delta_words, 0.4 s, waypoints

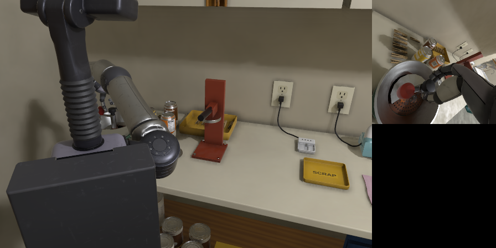R -313 484 1141, 0 100 0, 91 0 42, 35, tips 13 15 105, 20 62 106, 5 63 106, -8 34 55. Base. Camera 671, -1 44 90, 100 2 0

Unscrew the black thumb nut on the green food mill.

R down 1 near 2 cw 2 close 1t501501500i500501500m500500500r500500500 B500500500
